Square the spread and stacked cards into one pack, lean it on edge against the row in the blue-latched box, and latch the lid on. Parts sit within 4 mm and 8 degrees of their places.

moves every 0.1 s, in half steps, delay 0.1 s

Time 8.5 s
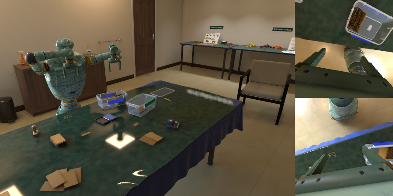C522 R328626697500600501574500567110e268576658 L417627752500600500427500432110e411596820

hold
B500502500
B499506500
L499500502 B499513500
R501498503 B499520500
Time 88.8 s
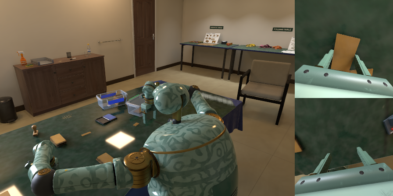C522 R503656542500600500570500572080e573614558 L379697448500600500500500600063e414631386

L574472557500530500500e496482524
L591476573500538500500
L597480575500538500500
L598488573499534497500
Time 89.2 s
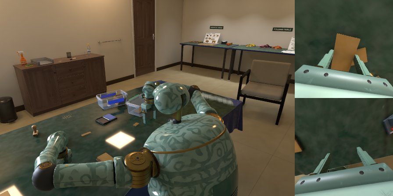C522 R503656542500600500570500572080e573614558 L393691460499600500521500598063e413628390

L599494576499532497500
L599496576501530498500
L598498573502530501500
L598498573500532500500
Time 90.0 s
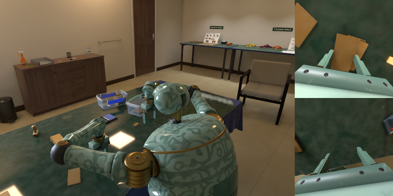C522 R503656542500600500570500572080e573614558 L433691492500600499565501576063e415626421

L520528515502508501500
L502522501
L499508497
hold
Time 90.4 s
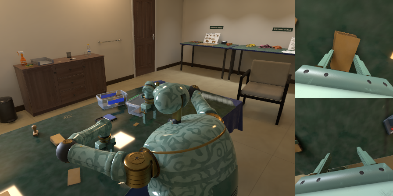C522 R503656541500600500570500572080e573614558 L438695496500600500570500571063e417629428

hold
L501500498500500500512
hold
hold
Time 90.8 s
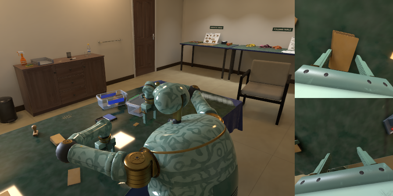C522 R503656542500600500570500572080e573614558 L438695496500600500570500571075e417629428

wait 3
L500498500
L500484500
L494472494500502500500
L462474470500512500500
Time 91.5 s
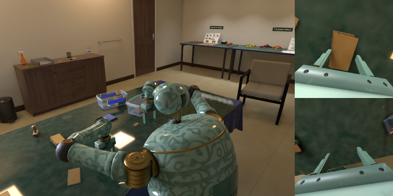C522 R503656542500600500570500572080e573614558 L438693496500600500570500571075e417629428

L428486446500524500500
L409496431500530500500
L408498429500532500500
L406496428500532500500
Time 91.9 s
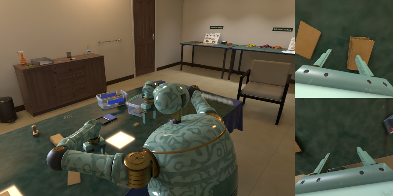C522 R503656541500600500570500572080e573614558 L423691484500600500581500558075e413628416

L405494430500532500500
L407496431499532502500
L414496435499530502500
L445498458499518502500
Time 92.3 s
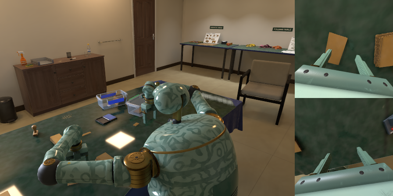C522 R503656542500600500570500572080e573614558 L403690469500600500593500537075e412631400

L480498483
hold
hold
L502498501500500500500
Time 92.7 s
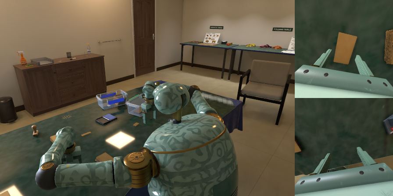C522 R503656542500600500570500572080e573614558 L399690466500600500595500532075e412632395

hold
hold
L502526501
L502550501
L502552501
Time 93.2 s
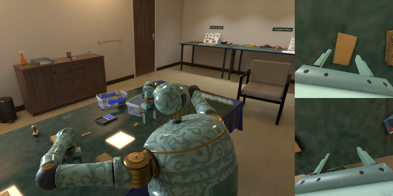C522 R503656541500600500570500572080e573614558 L399694466500600500595500532075e412632395

L502532501
L502514501
hold
hold
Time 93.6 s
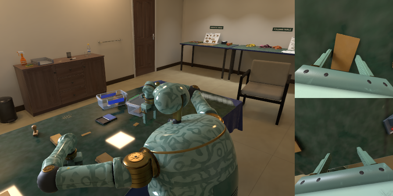C522 R503656541500600500570500572080e573614558 L399699466500600500595500532075e412636396

hold
hold
L500498500
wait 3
L503498499500498500483
hold
L501498498500500500500
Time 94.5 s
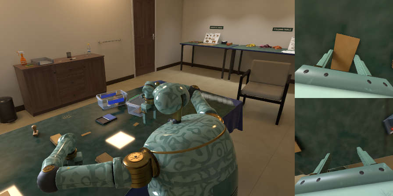C522 R503656542500600500570500572080e573614558 L399699466500600499594500533063e412636396

hold
hold
L500500500500500500495
hold
L502498501
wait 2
